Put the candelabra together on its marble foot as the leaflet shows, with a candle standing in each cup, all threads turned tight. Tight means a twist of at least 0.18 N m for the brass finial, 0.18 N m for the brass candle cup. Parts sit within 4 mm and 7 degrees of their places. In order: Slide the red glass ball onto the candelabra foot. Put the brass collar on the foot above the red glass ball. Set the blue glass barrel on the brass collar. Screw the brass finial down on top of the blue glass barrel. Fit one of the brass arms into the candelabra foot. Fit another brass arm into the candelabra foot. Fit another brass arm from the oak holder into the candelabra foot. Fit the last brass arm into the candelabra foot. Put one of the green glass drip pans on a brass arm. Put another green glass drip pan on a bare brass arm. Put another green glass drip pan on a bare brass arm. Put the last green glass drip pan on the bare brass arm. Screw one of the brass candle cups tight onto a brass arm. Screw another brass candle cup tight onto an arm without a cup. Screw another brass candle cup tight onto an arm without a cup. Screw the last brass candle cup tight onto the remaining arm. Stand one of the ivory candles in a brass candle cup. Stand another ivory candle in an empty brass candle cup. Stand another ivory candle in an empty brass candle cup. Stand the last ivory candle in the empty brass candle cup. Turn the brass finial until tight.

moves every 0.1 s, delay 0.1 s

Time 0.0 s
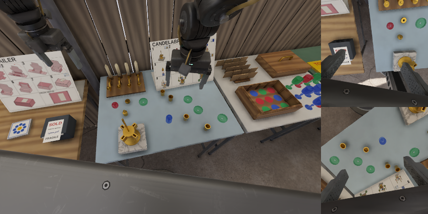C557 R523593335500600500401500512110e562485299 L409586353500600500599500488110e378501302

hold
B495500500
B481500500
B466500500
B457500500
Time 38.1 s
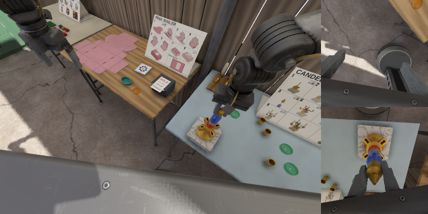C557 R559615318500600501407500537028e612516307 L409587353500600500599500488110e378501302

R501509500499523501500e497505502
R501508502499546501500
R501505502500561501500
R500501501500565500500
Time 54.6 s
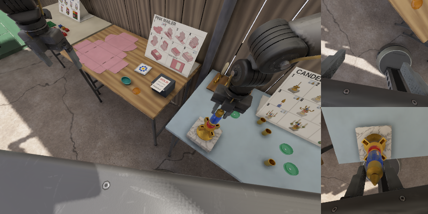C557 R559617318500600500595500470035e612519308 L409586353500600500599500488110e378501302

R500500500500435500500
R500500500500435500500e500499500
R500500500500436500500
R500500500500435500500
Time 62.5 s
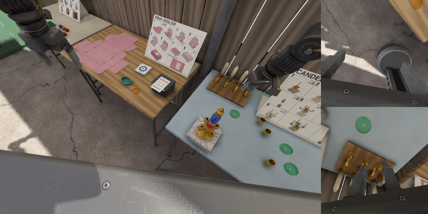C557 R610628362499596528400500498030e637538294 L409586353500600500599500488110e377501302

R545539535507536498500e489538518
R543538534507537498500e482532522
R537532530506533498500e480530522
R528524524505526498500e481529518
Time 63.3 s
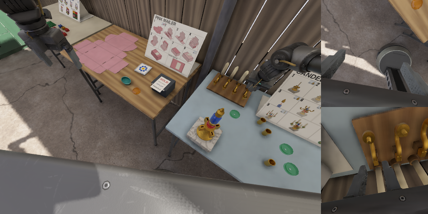C557 R633648380523592531420500560030e628557304 L409587353500600500599500488110e377501302

R499501500
R500502501
R504509505500501500500
R507516510
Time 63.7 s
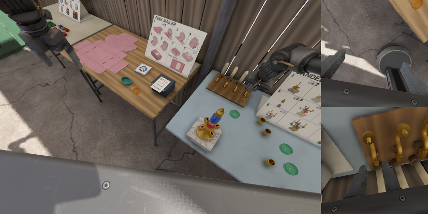C557 R633648380524592531420500560030e627558304 L409587353500600500599500488110e378501302

R510522513500502500500
R510522513
R510522513500501500500
R510521512500501500500
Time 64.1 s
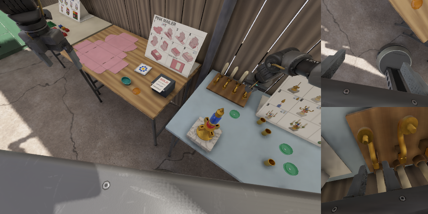C557 R637656384524592530421500562030e620565309 L409587353500600500599500488110e377501302

R508517510
R506513507501500500470
R503506504501500500500
hold
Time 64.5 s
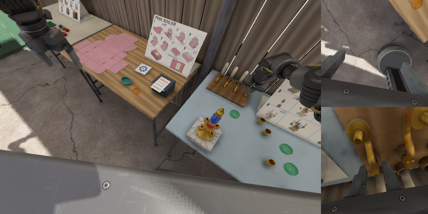C557 R640663388524592531422500562030e614572312 L409587353500600500599500488110e378501301

hold
hold
hold
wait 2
R500493500
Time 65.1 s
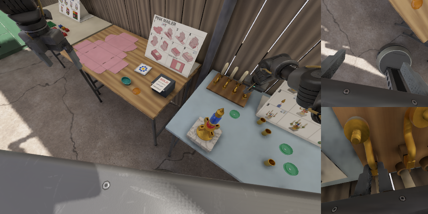C557 R640663388524592531422500562014e614572312 L409587353500600500599500488110e377501302

R500485500
R500476500
R499471500500497500500
R494468499500483500500
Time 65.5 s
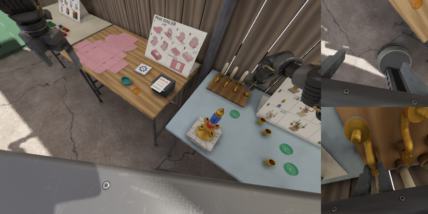C557 R640657388524592531422500562014e617566311 L409587353500600500599500488110e377501302

R488465498500466500500e533465481
R478466493500452500500e536462475
R468468488499444501500e530465476 Le500501500
R459474483499441501500e522471480
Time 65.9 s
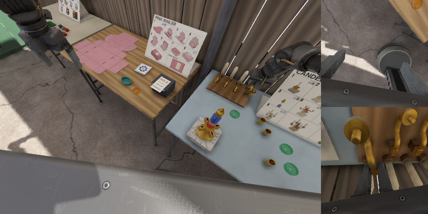C557 R634644387509592538402501521014e630553302 L409586353500600500599500488110e377501301

R455480481499442500500e514481486
R452485479500442500500e507486492
R452489479499442500500e500490500
R453490478499441501500e492491508
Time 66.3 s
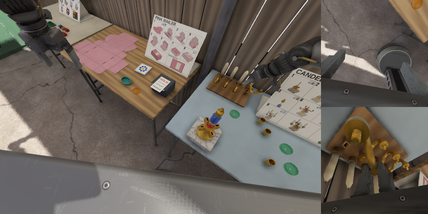C557 R617637380480592533415501447014e633546299 L409587353500600500599500488110e377501302

R454494476499441500500e484495515
R454493476500442500500e478492519
R454494476500442500500e471493524
R455495475499442500500e464493528
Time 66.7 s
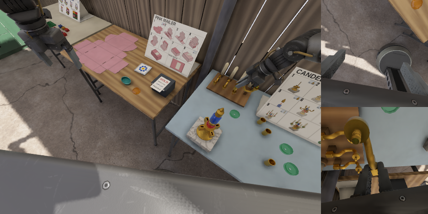C557 R600634371463592510476501403014e626544305 L409586353500600500599500488110e377501302

R457494475499442500500e460493529
R458494475500442499500e455493528
R459494475500441499500e450494528
R460494475500442499500
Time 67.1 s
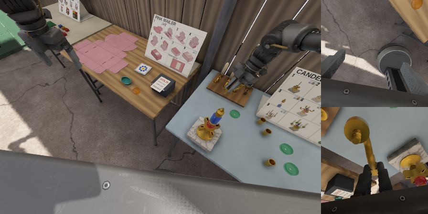C557 R584632361467593481550501413014e610541315 L409586353500600500599500488110e377501301

R462494475500442500500e449487521
R464495473500442500500
R466495472500442500500
R469495471500442500500
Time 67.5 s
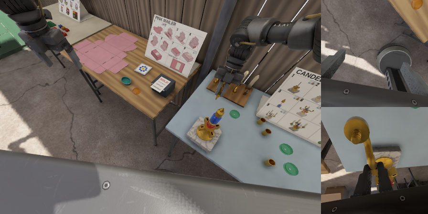C557 R570631351489593464596500472014e592535322 L409587353500600500599500488110e378501301

R471496469500442500500e463482505
R473496467500442500500
R476496466500443500500
R479497464500442500500
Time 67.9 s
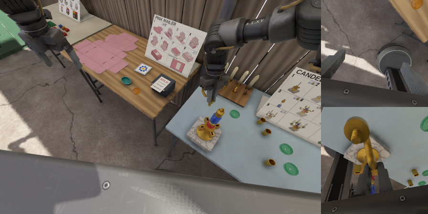C557 R559630339518593467588500547014e578527323 L409587353500600500599500488110e378501302

R481497462500443501500
R484497462500443501500
R487498463500446501500
R491499468500455500500
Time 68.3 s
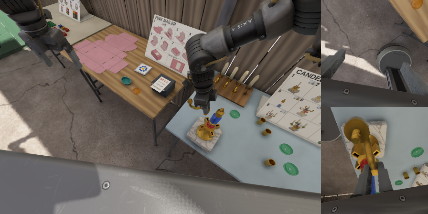C557 R552629325536593489531500595014e568520321 L409587353500600500599500488110e378501302

R495499475500467500500e481491496
R497500486499482500500e488493497
R499500495e496497499
hold
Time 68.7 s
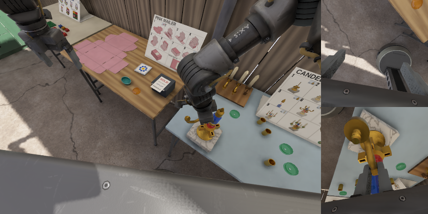C557 R550628317537593503491500600014e562517320 L409586353500600500599500488110e378501302

hold
hold
hold
hold
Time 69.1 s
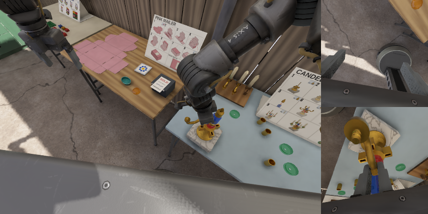C557 R550629317537593503492500600014e563517320 L409587353500600500599500488110e377501302

hold
R500500500
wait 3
R501509499500499501500
R501518499
R502522499
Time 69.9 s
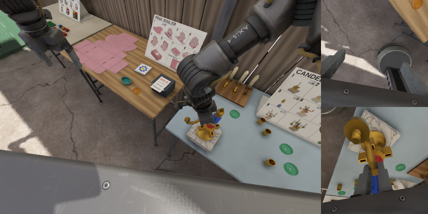C557 R550631317537593503491500600014e563520322 L409587353500600500599500488110e378501302

R501518500e500520506
R500513500e502520505
R499510499e505519505
R500512499
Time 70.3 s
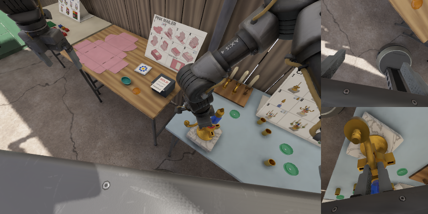C557 R550637317537593503491500600014e563528324 L409586353500600500599500488110e377501301

R500515500
R500515500500500500500
R500511500
R500505500
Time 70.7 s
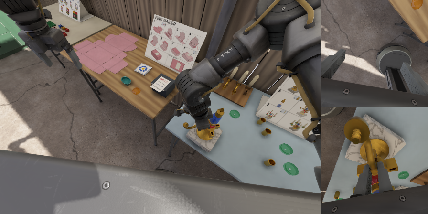C557 R550643317537593503491500600014e563533325 L409586353500600500599500488110e377501301

hold
hold
hold
hold
R500501500500500500512
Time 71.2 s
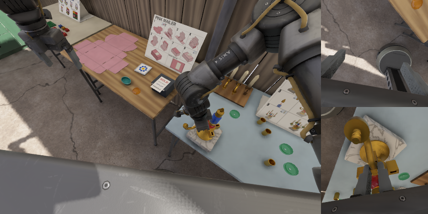C557 R550644317537593503491500600014e563534325 L409587353500600500599500488110e377501302

hold
hold
hold
R500496500
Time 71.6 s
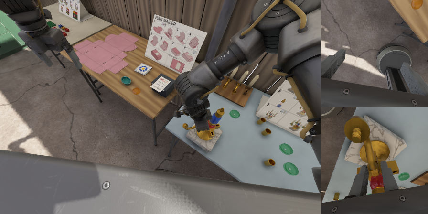C557 R550644317537593503491500600026e563534325 L409586353500600500599500488110e377501302

R500488499
R498475502500500501500
R494461508500500503500
R491448514500500506500
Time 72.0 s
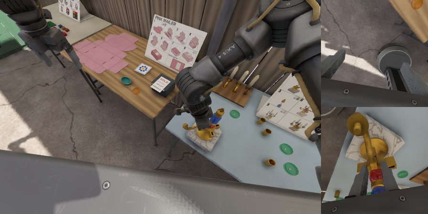C557 R549636318536593503491500600026e565527324 L409587353500600500599500488110e378501302

R488438518499500507500
R490434520499500508500e526446475
R493433522499500508500e527449472
R507444525499500508500
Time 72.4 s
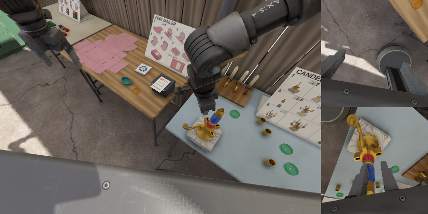C557 R545612325526596503491500600026e575507315 L409586353500600500599500488110e377501302

R527463529499500508500
R545492529499500508500
R555519524499500508500
R556537518499500508500
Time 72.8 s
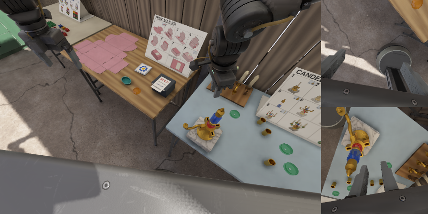C557 R559605336516599501491500600026e595505309 L409586353500600500599500488110e378501302

R555545513499500508500e562545495
R552545512500500508500e559549492
R551545510500500507500e556552488
R545538509500500506500e542541487
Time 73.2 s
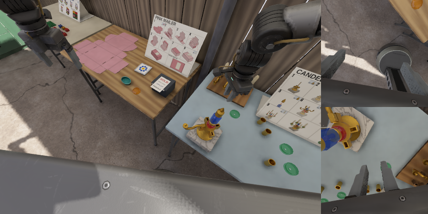C557 R579622341505600500491500600026e617522306 L409586353500600500599500488110e377501302

R536530507500501505500
R522518505
hold
R501502500
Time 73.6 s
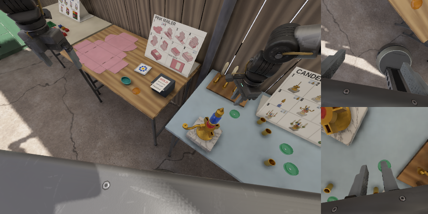C557 R589630343500600500491500600026e625530303 L409586353500600500599500488110e377501301

hold
hold
B500500501
B500500510
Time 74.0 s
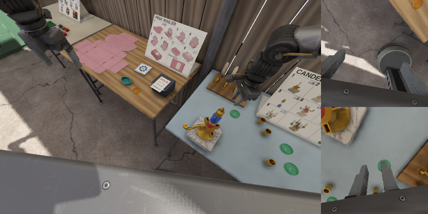C557 R589630343500600500491500600026e625530303 L409586353500600500599500488110e377501302

R500499500 B500500527
R498499501500499500500 L498500499 B500500547
B500500560
R496499501 L496501499 B500500566
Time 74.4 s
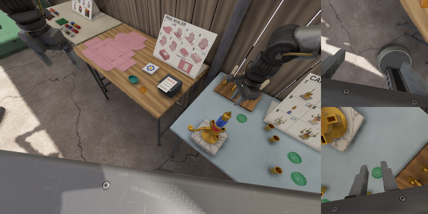C557 R589630343500600500491500600026e624530303 L409586353500600500599500488110e377501301

R498499500 B500500564
B500500554
B500500539
R503500499 B500500519
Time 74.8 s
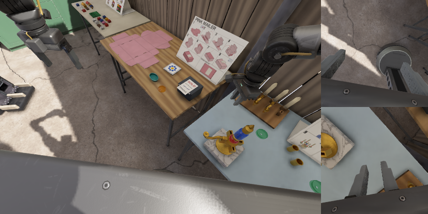C557 R589630343501600500491500600026e625530304 L409586353500600500599500488110e378501301

L503499501
R503501499
hold
hold
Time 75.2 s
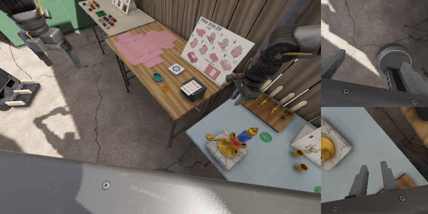C557 R589630343500600500491500600026e625530303 L409586353500600500599500488110e377501301

hold
hold
R500504500e500504500 L500504500e500504500
R501512500e500512500 L501511500e500512500
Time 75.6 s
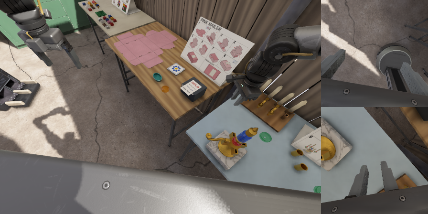C557 R589630343500600500491500600026e625531303 L409586353500600500599500488110e378501302

R501521500e500520500 L501520500e500520500
R500525500e500525500 L500526500e500525500
R499526500e500526500 L499527500e500526500
R499521500e500522500 L500521500e500523499
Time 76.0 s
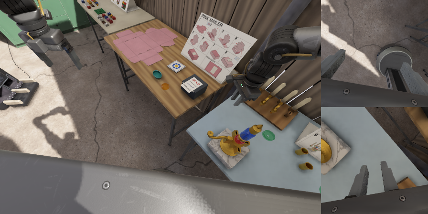C557 R589631343500600500491500600026e625531303 L409587353500600500599500488110e377501302

R500513500e500514499 L500512500e500514499
hold
hold
hold
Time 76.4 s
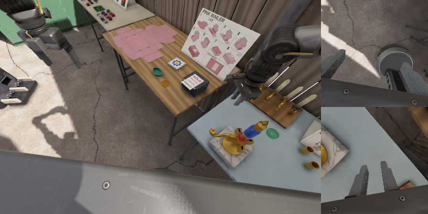C557 R589630343500600500491500600026e625530303 L409586353500600500599500488110e377501301

hold
R501500500500502500505
R505500502500513499500
R509499505500526498500
R514499508500541497500
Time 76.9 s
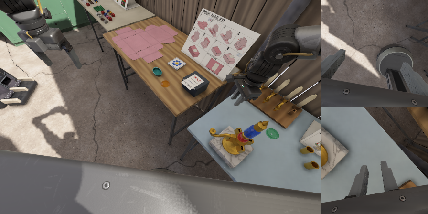C557 R590630343501600500500500600026e625531303 L409586353500600500599500488110e378501302

R517499509499551497500
R519500510498556497500
R520500510498558496500
R519499510497558497500e496507505
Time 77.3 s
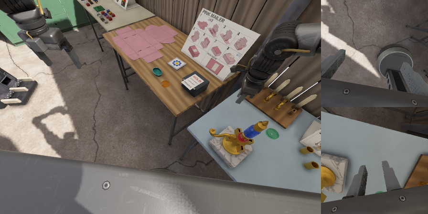C557 R597630347504600496562500579031e625534304 L409586353500600500599500488110e378501302

R518499510497558497500e496507505
R517499510497558498500e497507504
R517500509496557499500e497507504
R517499510496558500500e498507503
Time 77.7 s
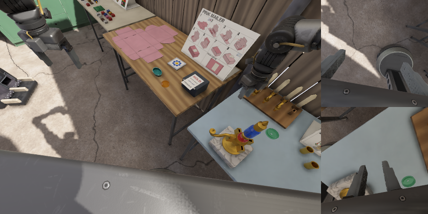C557 R603630351502599490599500514031e624537306 L409586353500600500599500488110e378501302

R517498511496558501500e501509501
R516499511497558501500e501505500
R517500511497558502500e505506497
R517499512498558502500
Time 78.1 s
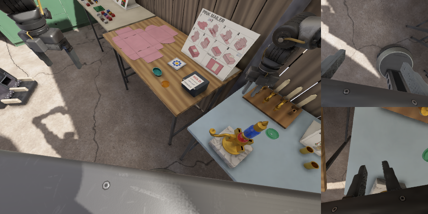C557 R610629355491599487581500441031e624539306 L409586353500600500599500488110e377501301

R517499513498557503500
R517499514499557504500e514509489
R517500514499557504500
R517499514500558504500
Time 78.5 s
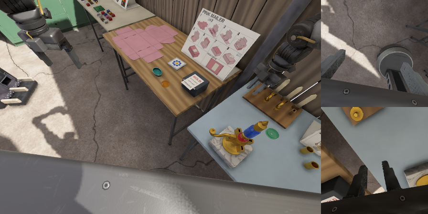C557 R616629360479598496518500402031e629543302 L409586353500600500599500488110e377501301

R518500514501558504500
R520500515502558504500
R521501515502558503500
R521501515503558503500
